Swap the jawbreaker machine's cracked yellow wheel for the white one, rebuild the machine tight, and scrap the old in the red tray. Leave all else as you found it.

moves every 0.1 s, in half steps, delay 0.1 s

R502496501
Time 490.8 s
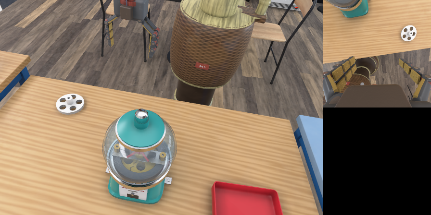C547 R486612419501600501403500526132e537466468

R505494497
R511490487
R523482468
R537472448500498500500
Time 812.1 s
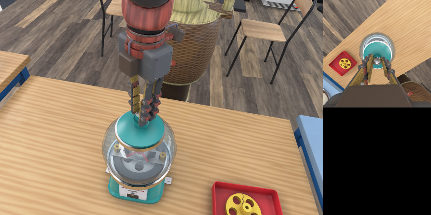C547 R498599338499600500444500583028e519482432

R499496506500620498500
R499496506500620498500
R499496506500622498500
R499496506500622498500
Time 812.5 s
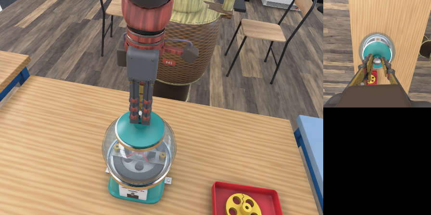C547 R498599338499600500528500596028e519482431

R499496506500622498500
R499496504500622498500
R499496504500618498500
R499496504500606500500
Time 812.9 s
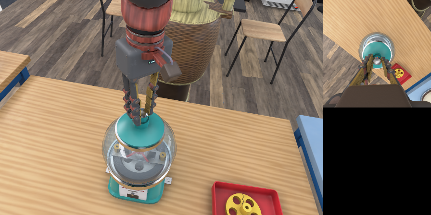C547 R498599339500600500591500541028e518483431

R499496504500586500510
R499496504500550500500
hold
hold
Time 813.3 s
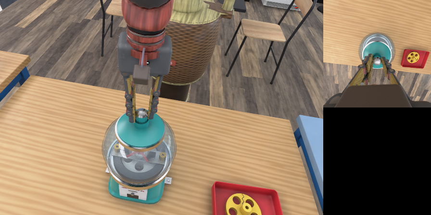C547 R498599339500600500600500501034e519482431

hold
hold
hold
hold
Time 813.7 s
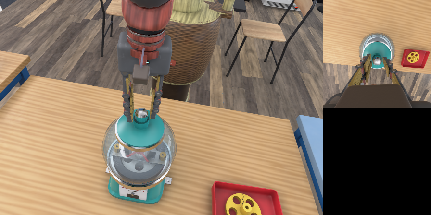C547 R498599339500600500600500502038e519483431

R499496502500470500500
R499496502500438500500
R499498502500410500500
R499498502500394500500
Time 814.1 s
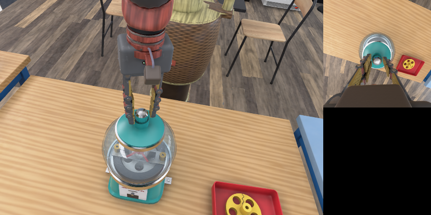C547 R498599339500600500592500540038e519483431

R499496504500388500500
R499496504500386500500
R499496504500386500500
R499496502500386500500
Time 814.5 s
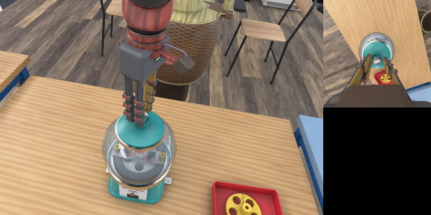C547 R499599339500600500533500594038e519483431

R497496503500386500500
R497498503500386500500
R499498502500386500500
R499496502500386500500
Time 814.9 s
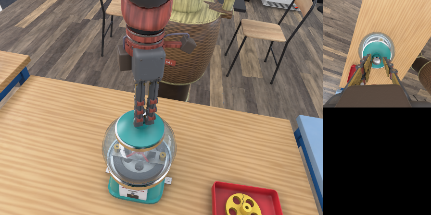C547 R498599339500600500453500588038e518483431

R499496502500386500500
R499496502500388500500
R499496502500388500500
R499496502500386500500
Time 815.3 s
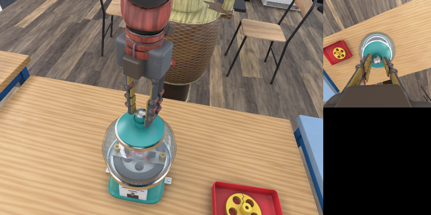C547 R498599339500600500406500535038e518483431

R499498502499386502500
R499498502499386502500
R499496504500386500500
R499496504500386500500
